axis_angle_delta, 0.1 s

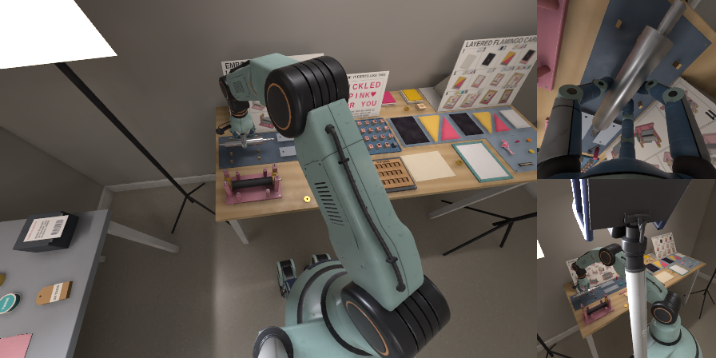R 564 230 77, 1 0 -100, 100 0 1, 31, tips 0 -29 148, 16 12 147, -16 13 147. Base. Camera 37 201 694, 47 -7 -88, -14 -99 0

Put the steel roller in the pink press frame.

position: -4.9 -0.4 2.7; rotation: -0.16 0.99 0.02 0.5; gripper: 3.0; thumb: 0.0 1.3 -0.4; index: 1.0 -0.6 -0.1; middle: -1.0 -0.7 0.0
